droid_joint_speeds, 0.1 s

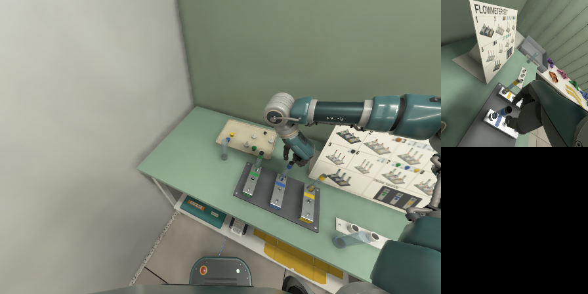R joints 109 47 -119 110 -87 109 -7, 443 -260 1036, 0 -1 -100, -42 -91 1, 15, tips 15 26 125, 15 68 125, 6 43 74, -10 40 66, -22 39 60. Torso joints 760. Base. Camera 130 -3 1477, 64 1 -77, 2 -100 0

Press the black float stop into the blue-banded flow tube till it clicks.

[-0.04, -0.11, 0.06, -0.06, 0.06, -0.02, 0.02, 0.85, 0.000, 0.000, 0.000, 0.000, 0.000, 0.000, 0.000, 0.000, 0.000, 0.000, 0.000, 0.000, 0.000, 0.000, 0.000, 0.000, 0.000, 0.000, 0.00]
